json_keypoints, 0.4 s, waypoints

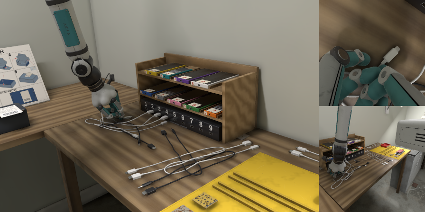R 562 307 13, 43 6 -90, -25 -95 -18, 17, tips 0 -18 145, -21 7 91, 11 14 146, 14 4 116, 11 -8 116. Base. Camera 159 -779 459, 45 82 -34, 86 -50 -7
{"arm": {"points": [510.7, 300.5, 121.1, 567.0, 324.7, 16.3, 557.9, 289.6, 9.8], "thumb": [0.0, -18.0, 144.7], "index": [-20.5, 7.1, 90.6], "middle": [10.5, 13.8, 146.2], "ring": [13.6, 3.7, 115.7], "little": [10.5, -7.5, 115.9]}, "base": [0.0, 0.0, 0.000]}

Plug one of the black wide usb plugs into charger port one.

{"arm": {"points": [486.4, 297.3, 164.9, 543.2, 323.0, 60.4, 533.3, 285.1, 53.3], "thumb": [0.0, -19.2, 145.8], "index": [-20.1, 6.7, 92.5], "middle": [10.5, 14.7, 146.5], "ring": [10.6, -11.2, 100.8], "little": [16.5, 5.4, 99.1]}, "base": [0.2, 0.0, 0.000]}
